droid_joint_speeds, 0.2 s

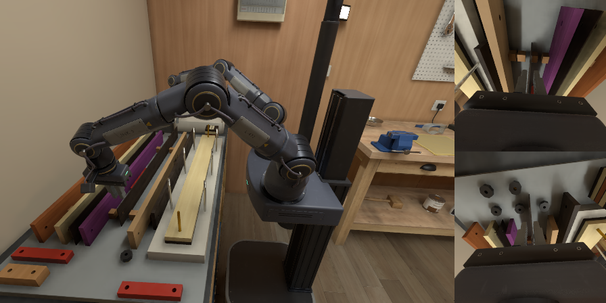R joints 21 52 -8 46 2 79 65, 590 -418 134, 1 26 -96, -100 2 0, 13. L joints 6 49 -5 63 -1 67 81, 600 252 134, 0 -26 -97, 100 -2 0, 13. Torso joints 586. Base. Camera 255 778 590, 2 -88 -47, -100 -4 4

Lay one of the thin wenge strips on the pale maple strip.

[0.03, 0.10, -0.01, 0.04, 0.00, -0.13, -0.02, 0.88, 0.05, 0.11, 0.00, 0.01, 0.00, -0.12, -0.06, 0.88, 0.000, 0.000, 0.000, 0.00]
